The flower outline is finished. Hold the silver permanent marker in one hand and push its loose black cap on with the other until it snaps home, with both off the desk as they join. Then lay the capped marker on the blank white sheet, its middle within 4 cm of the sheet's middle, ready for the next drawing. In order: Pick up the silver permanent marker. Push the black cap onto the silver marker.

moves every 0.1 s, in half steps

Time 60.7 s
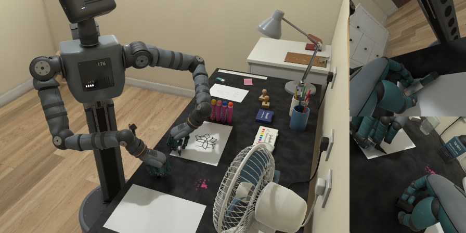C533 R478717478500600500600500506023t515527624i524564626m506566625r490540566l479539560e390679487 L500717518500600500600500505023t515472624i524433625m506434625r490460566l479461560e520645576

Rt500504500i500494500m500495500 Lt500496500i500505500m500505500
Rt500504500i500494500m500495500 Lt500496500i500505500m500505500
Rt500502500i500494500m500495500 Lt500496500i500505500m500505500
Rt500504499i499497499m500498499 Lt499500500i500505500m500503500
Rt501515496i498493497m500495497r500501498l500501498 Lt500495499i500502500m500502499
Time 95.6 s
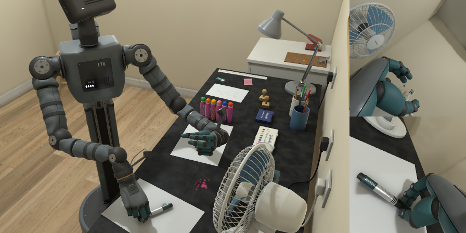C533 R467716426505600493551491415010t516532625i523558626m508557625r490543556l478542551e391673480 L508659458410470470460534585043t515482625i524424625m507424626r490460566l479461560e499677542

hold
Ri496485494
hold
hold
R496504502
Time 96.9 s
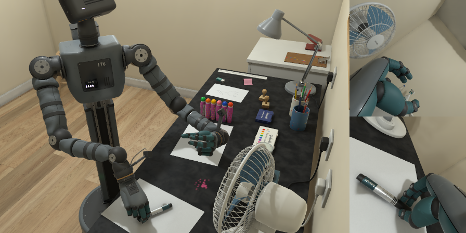C533 R467716426505600493551491414012t516531625i524559626m507558626r490543556l478542551e391673480 L508659458410470470460534585043t515482625i524424625m507424626r490460566l479461560e499677542

R499486502t500499500i499502500m501502500
R497476503t500499499i500502499m500502499
R492452506494500495500t500496499i500506499m500506499r500499501l500499501
R485426511489500488500t500491499i500511499m499511499r500500503
R478418521484500484500t500493500m499510500r500499505l500499504e460508495
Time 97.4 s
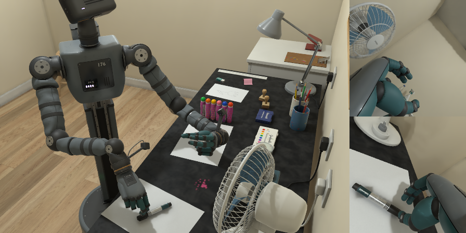C533 R466705427509599488551485415024t516526624i523565625m508564625r490543557l478541551e387674479 L508659458410470470460534585043t515482625i524424625m507424626r490460566l479461560e499677542

R473420527481500482500t500496500i500506500r500497505l501497505
R467426530482500480500r500498506l501499506
R464430535482500480500t500501500r500500503
R464440535484500484500r500501503l500501503
R466450532487500487500r500500502l500500502
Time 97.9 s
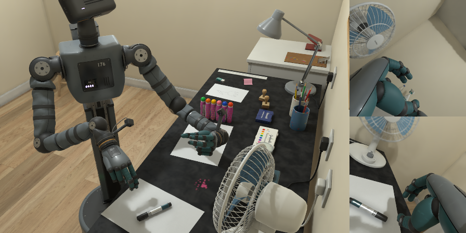C533 R458684435526592471546462420033t516523624i523571625m507571625r490541564l478540558e374678482 L508659458410470470460535585043t515482625i524424625m507424626r490460566l479461560e499678542

R475464524491500492500
R482476516494500495500
R490488510r500499501
hold
hold
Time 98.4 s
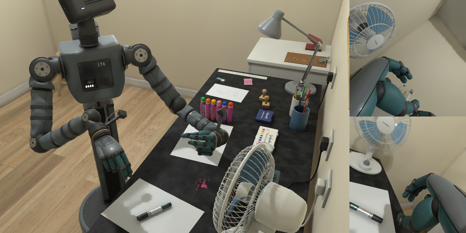C533 R455678439530589467544456422033t516523624i523571625m507571625r490540566l478539559e370679483 L508659458410470470460534585043t515482625i524424625m507424626r490460566l479461560e499677542

hold
hold
hold
hold
hold
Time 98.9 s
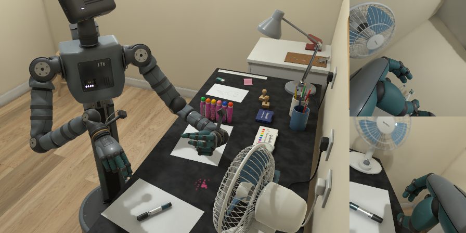C533 R455679439530589467544456422033t516523624i523571625m507571625r490540566l478539559e371679483 L508659458410470470460534585043t515482625i524424625m507424626r490460566l479461560e499678542

hold
hold
hold
hold
hold
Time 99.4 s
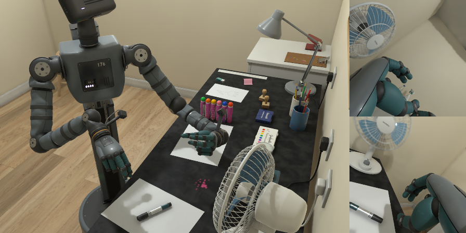C533 R455679439530589467544456422033t516523624i523571625m507571625r490540566l478539559e371679483 L508659458410470470460534585043t515482625i524424625m507424626r490460566l479461560e499678542

done
